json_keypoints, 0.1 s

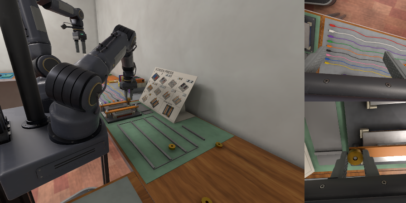R 498 171 66, 0 1 -100, -99 15 0, 27. L 321 482 365, 0 0 -100, 0 100 0, 110. Base. Camera -60 -624 408, 66 66 -35, 72 -69 4
{"right": {"points": [497.6, 169.8, 186.5, 520.9, 166.9, 66.4, 474.3, 174.1, 66.5]}, "left": {"points": [320.8, 481.9, 484.5, 320.5, 546.8, 364.5, 320.5, 416.8, 364.6]}, "base": [0.0, 0.0, 0.000]}

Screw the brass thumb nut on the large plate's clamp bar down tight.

{"right": {"points": [498.6, 170.8, 186.6, 514.3, 158.4, 66.5, 481.5, 183.3, 66.7]}, "left": {"points": [320.7, 481.9, 484.5, 320.6, 546.8, 364.5, 320.6, 416.8, 364.5]}, "base": [0.1, 0.0, 0.000]}
